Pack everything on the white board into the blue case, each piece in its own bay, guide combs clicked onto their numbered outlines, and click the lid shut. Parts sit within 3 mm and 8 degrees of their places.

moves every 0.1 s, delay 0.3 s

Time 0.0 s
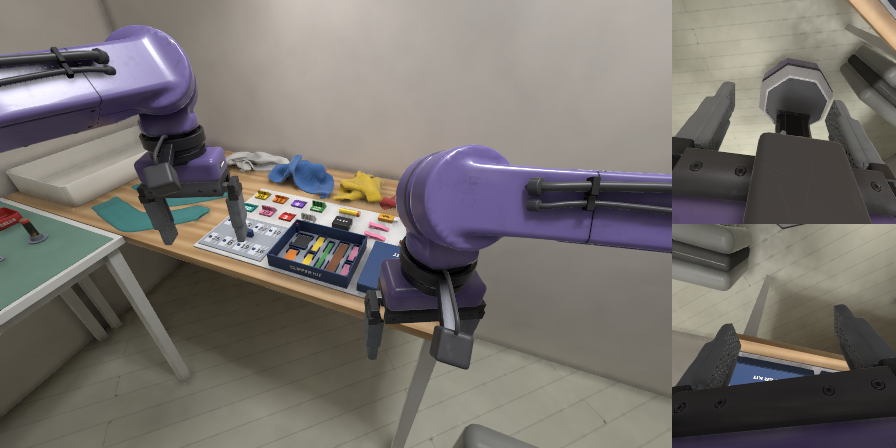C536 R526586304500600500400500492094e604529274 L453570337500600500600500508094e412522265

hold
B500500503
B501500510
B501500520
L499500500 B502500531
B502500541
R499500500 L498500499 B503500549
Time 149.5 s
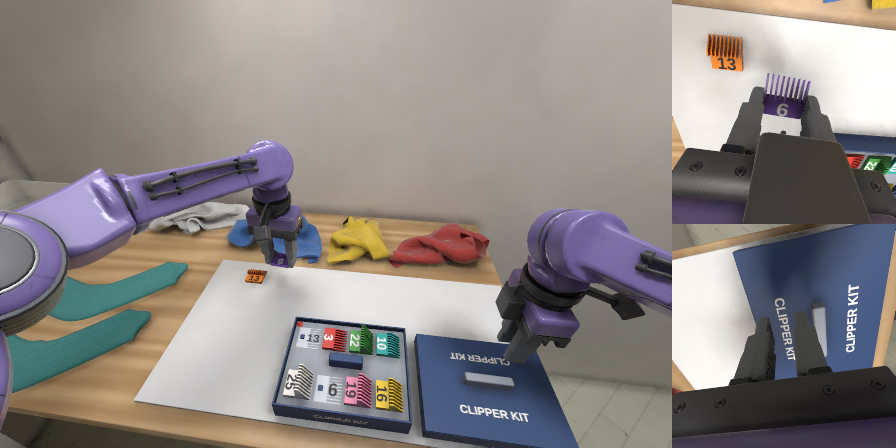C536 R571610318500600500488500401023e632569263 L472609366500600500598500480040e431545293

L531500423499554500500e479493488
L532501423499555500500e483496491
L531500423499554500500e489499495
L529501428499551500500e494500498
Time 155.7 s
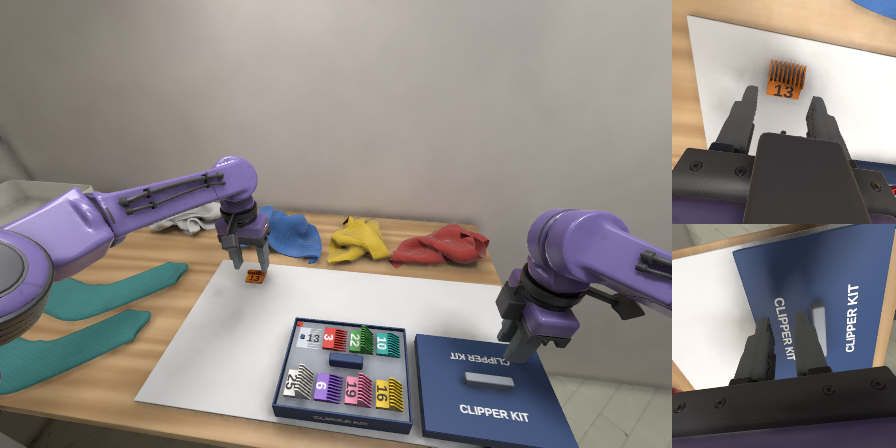C536 R571610318500600500488500401023e632569263 L454619371500600500599500488051e423550294

L500515500
hold
L500504500
hold
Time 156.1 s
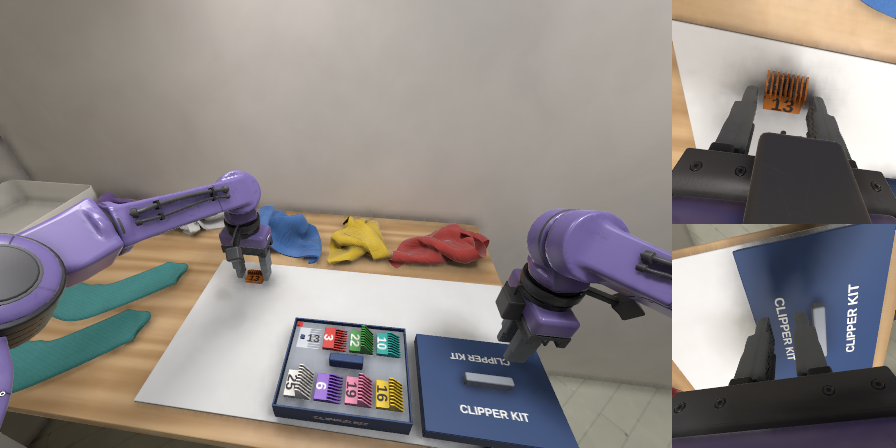C536 R571610318500600500488500401023e632569263 L454626371500600500599500488051e423553295

hold
hold
L500500500500500500484
hold
hold
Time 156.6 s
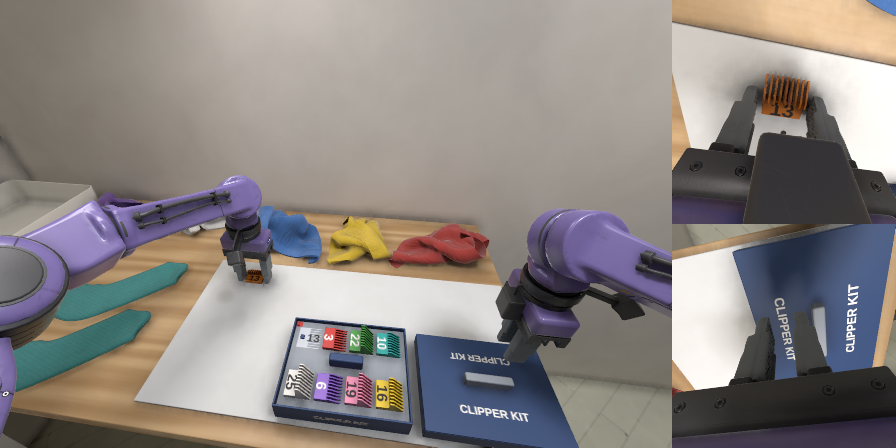C536 R571610318500600500488500401023e632569263 L454628371500600500599500488051e423554296

hold
L500497500
L500493500500500500495
L500486500
L500478500
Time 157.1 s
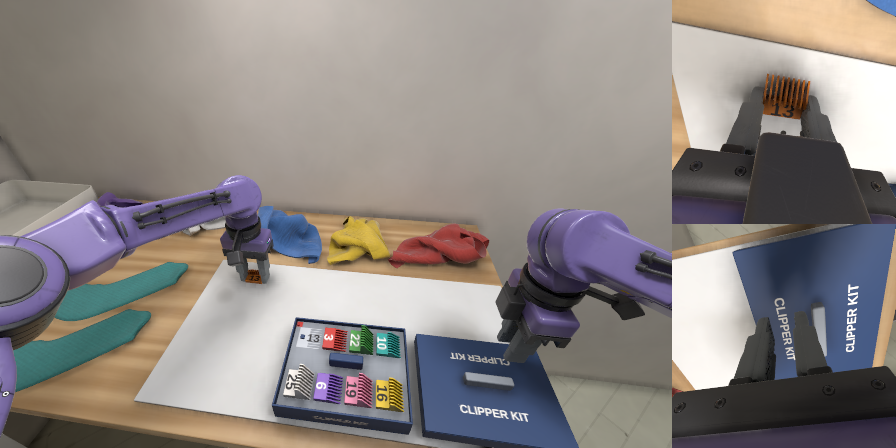C536 R571610318500600500488500401023e632569263 L454628371500600500599500488040e423554296

L501472498500502500500e497491495
L504468494500506500500
L512472483500517500500
L524482468500532500500
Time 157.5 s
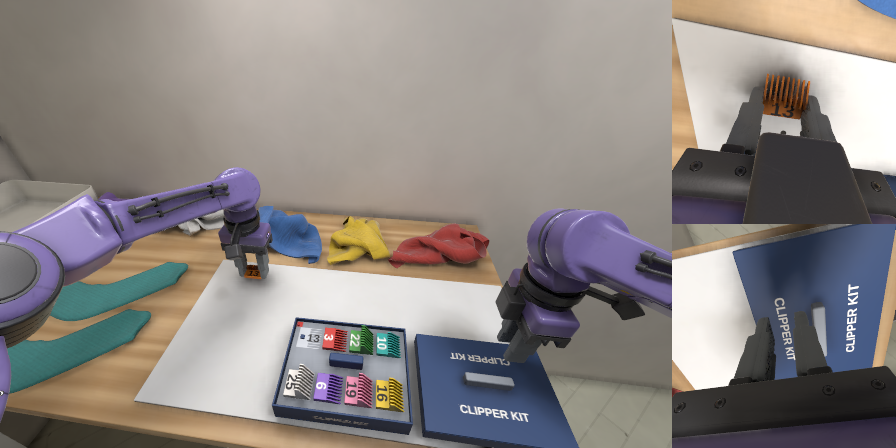C536 R571610318500600500488500401023e632569263 L454623371500600500599500488040e423552295

L536491454500547500500e482485486
L543497444499557500500e482490488
L547499440499562500500e484495491
L548500438499564500500e488498494
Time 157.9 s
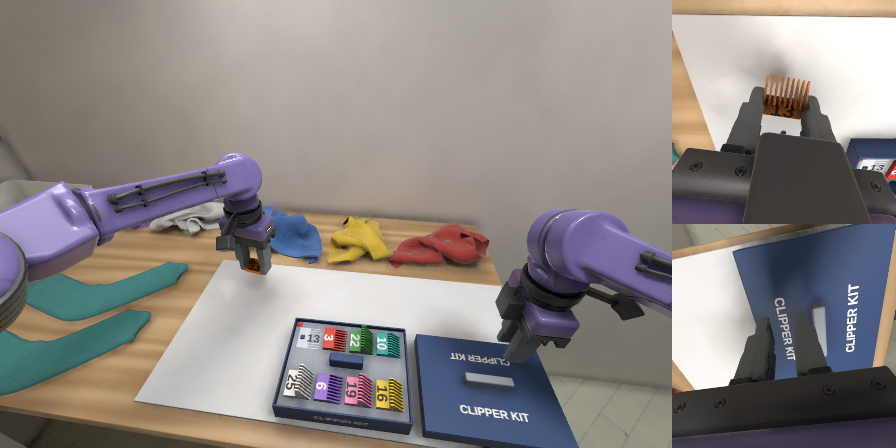C536 R571610318500600499488500401023e632569263 L459614365500600501594500465040e421547292

L547501439499563500500e493501498
L545501442499561500500e497504501
L537501452499550499500
L526501466499536499500
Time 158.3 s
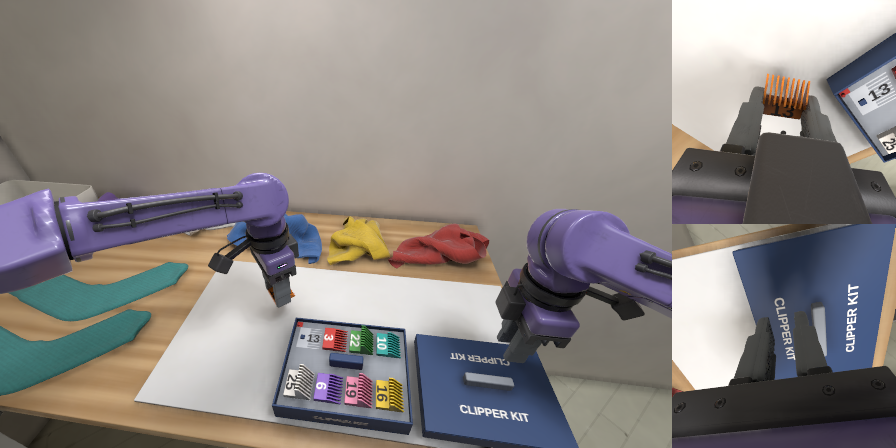C536 R571610318500600500488500401023e633569263 L475614345500600501547501412040e415544288

L514500481500520499500
L506500491500509500500
L502500497500503500500
hold
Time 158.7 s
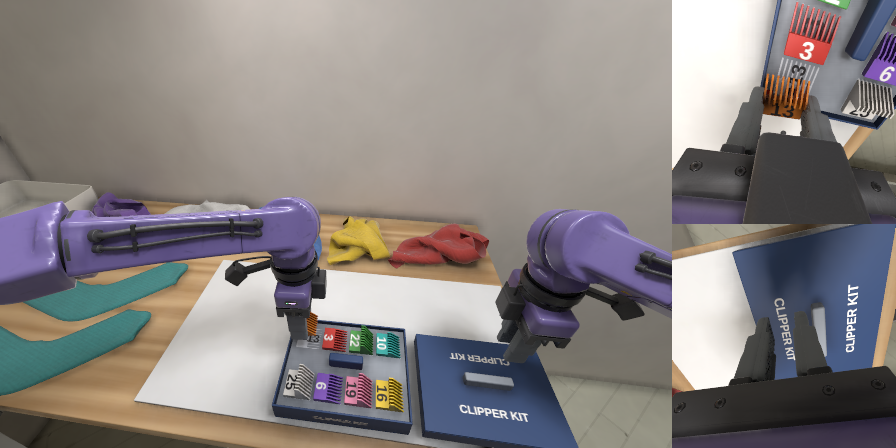C536 R571610318500600500488500401023e632569263 L487614330500600500494500400040e415545289

hold
hold
L500505500500500500490
L500510500
L500513499
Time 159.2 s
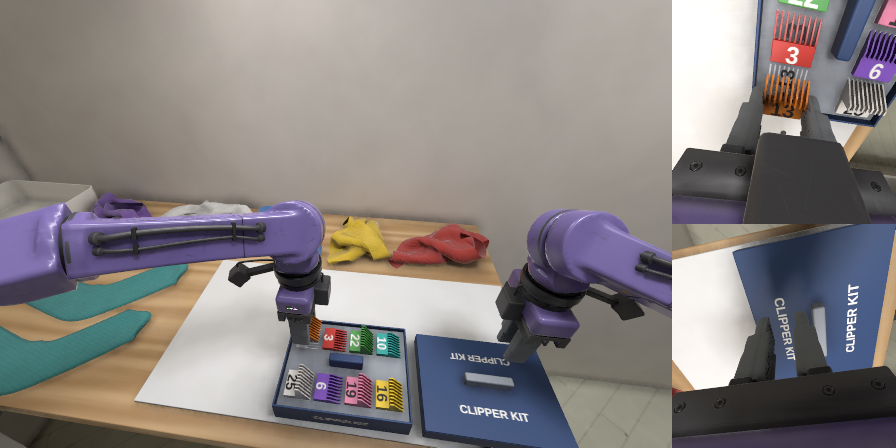C536 R571610318500600500488500401023e632569263 L488614329500600500489500401040e415545289

L500513499
L500512500
L500512500
L500512500
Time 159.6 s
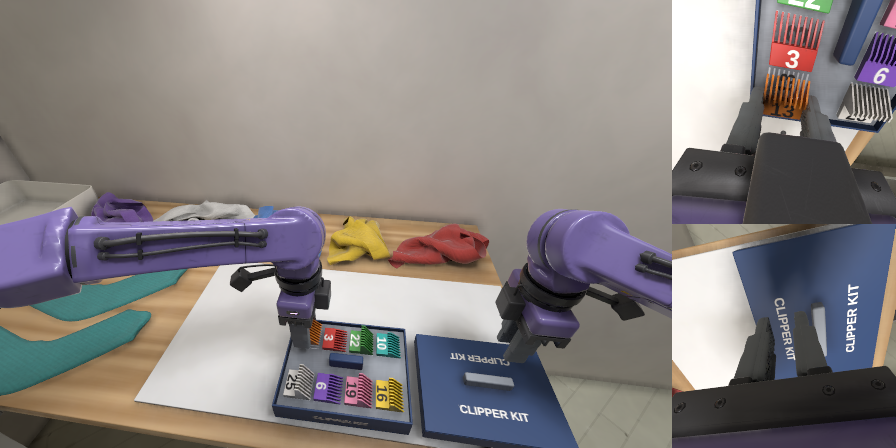C536 R571610318500600500488500401023e632569263 L488617329500600500489500401039e415546289

L500513500
hold
L500512500
L500506500e497505501
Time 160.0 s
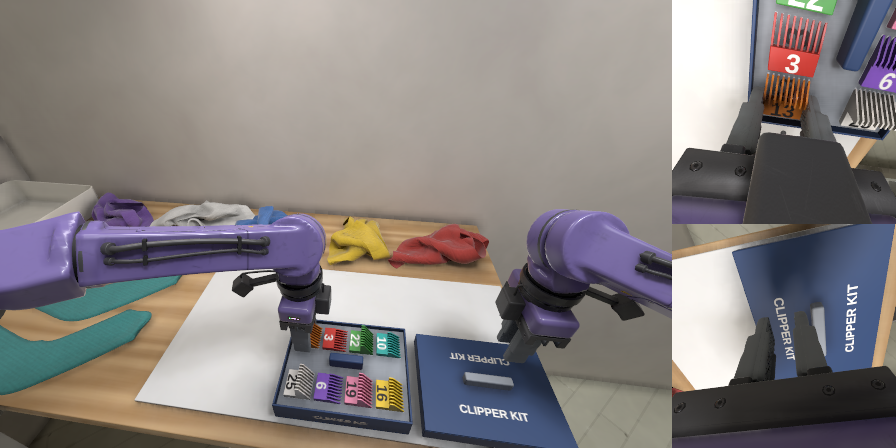C536 R571610318500600500488500401023e632569263 L488620329500600501489501401039e416547291

L500500500e498503500
L500499500
hold
hold
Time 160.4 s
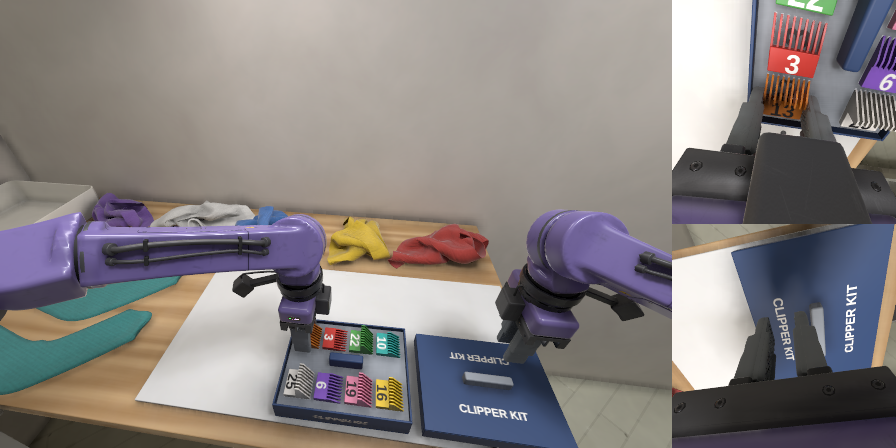C536 R571610318500600500488500401023e632569263 L488620329500600500489500401039e416547291

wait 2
R496500497500500500513 L500499500500500500510
R491500492 L500499500500500500504
R482501484 L500496500
R475502478 L500494500
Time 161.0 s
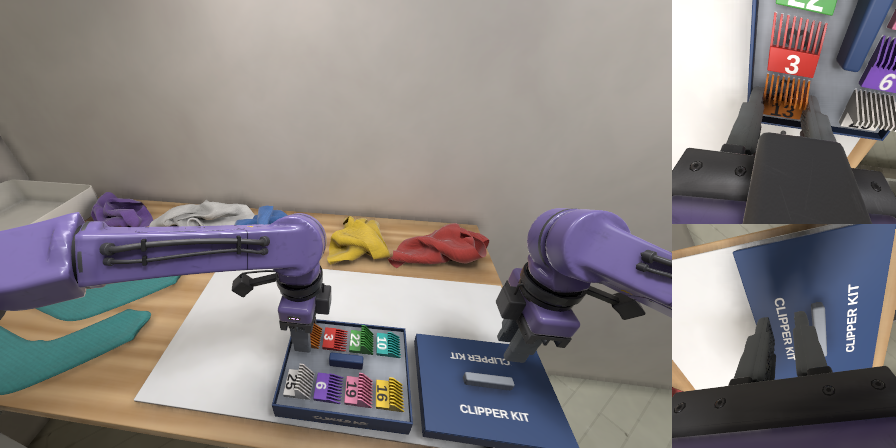C536 R571610318500600500488500401023e632569263 L488620329500600500489500401039e415547290

R476503479 L500488500
R482504484 L499484500
R490503491 L494480500
L485480500
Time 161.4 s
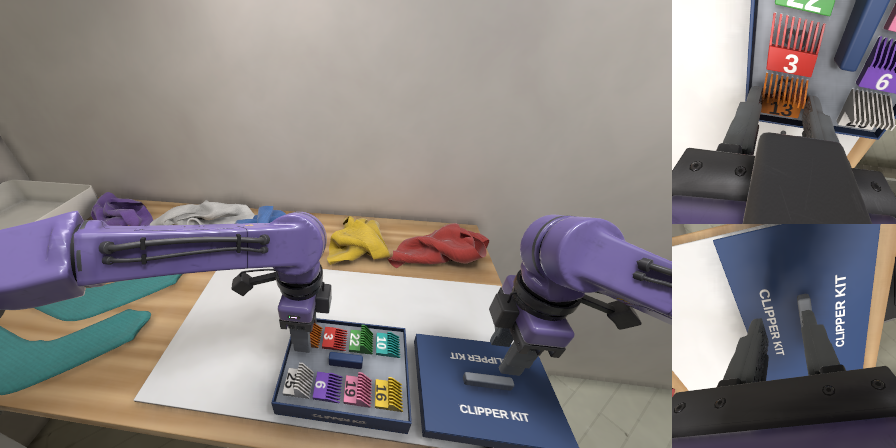C536 R566610314500600500488500401036e632568263 L488619329500600500489500401043e415547290

L463485500e470500485
L442492501e454507478
L427498502e446512472
L425501501e448514468
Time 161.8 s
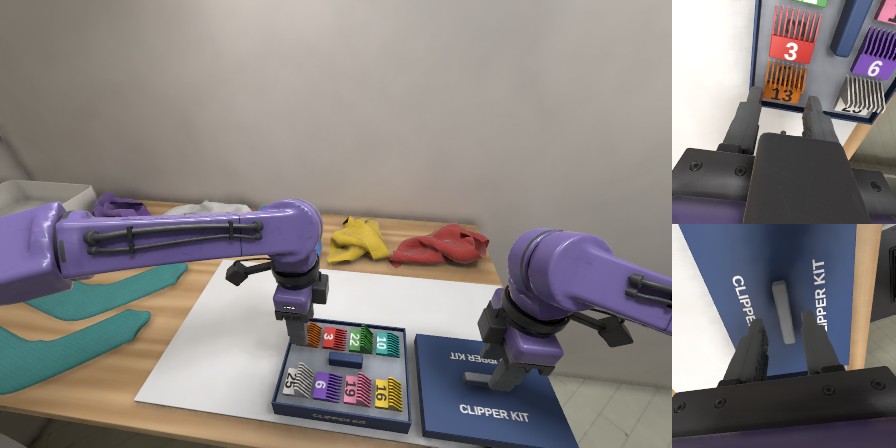C536 R562611309500600500488500401036e631567264 L486613329500600500489500401043e414544288

L441501500
L461500500
L481500500
hold
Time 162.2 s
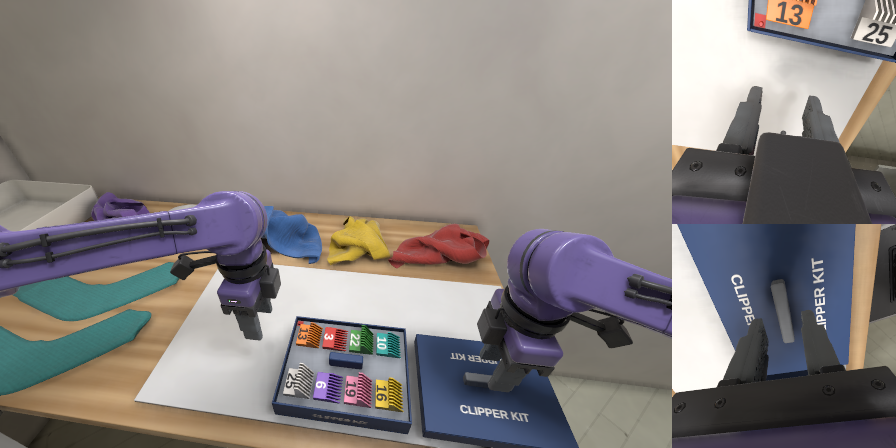C536 R562611309500600500488500401036e632567264 L465611329501600501489501401043e398547279

hold
hold
hold
R500506500
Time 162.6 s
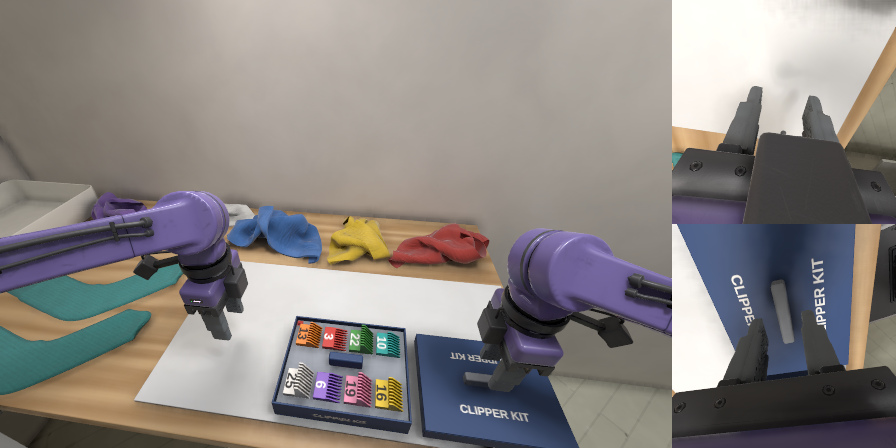C536 R562611309500600500488500401036e632567264 L455611329500600500489500401043e392549274

R499513500
R499519500500499500500
R499520500
R500517500
R500514500
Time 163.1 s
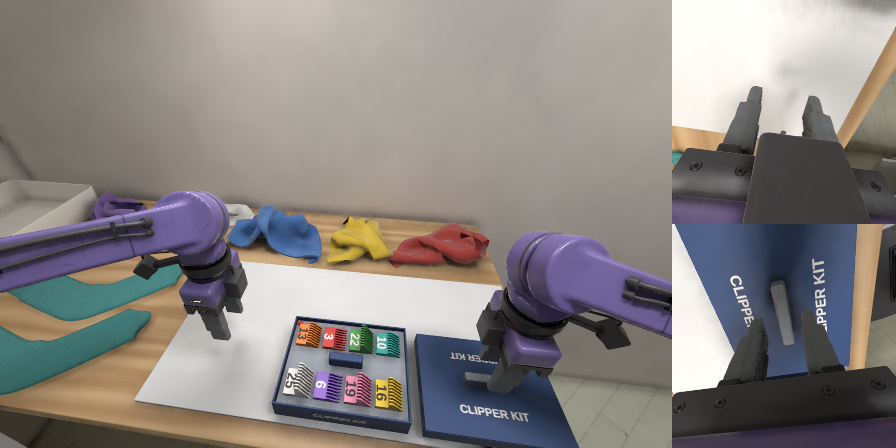C536 R562613309500600500488500401036e632568264 L455611329500600500489500401043e392549274

hold
hold
R500501500
hold
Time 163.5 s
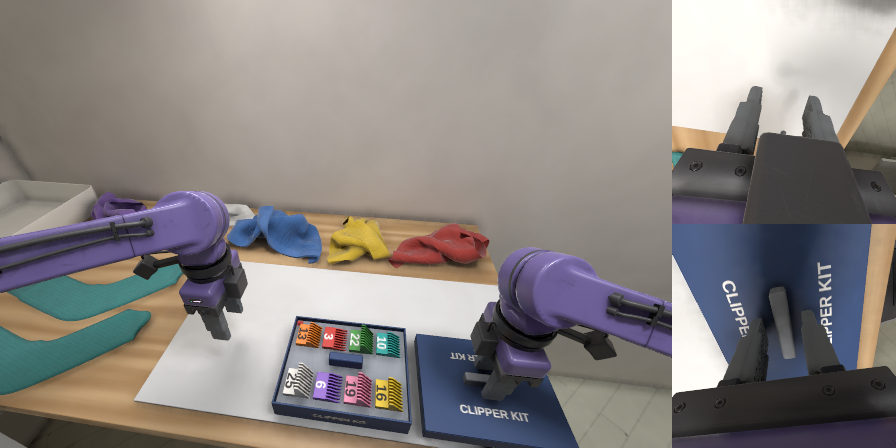C536 R561619309500600500489500401036e632569264 L455611329500600500489500401043e392549274

hold
R500500500500500500474
hold
hold
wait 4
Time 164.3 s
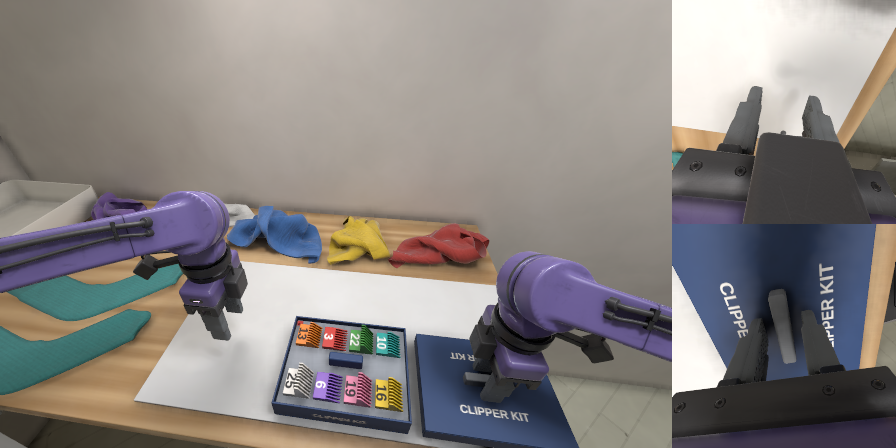C536 R561620309500600500489500401036e632570264 L455611329500600500489500401043e392549274

hold
R500497499500500500495
R500493499
R500485500
R500476500
R500469500
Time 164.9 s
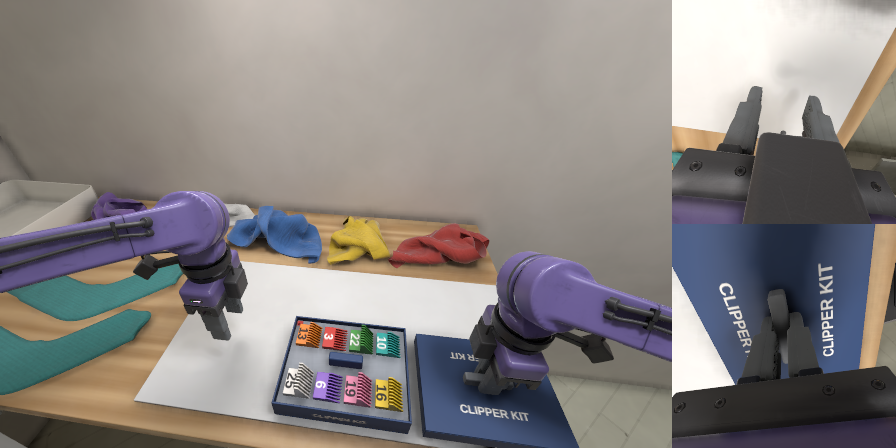C536 R561620309500600500489500401014e632570264 L455611329500600500489500401043e392549274

R500465500
R498466501
R493469503
R481476509
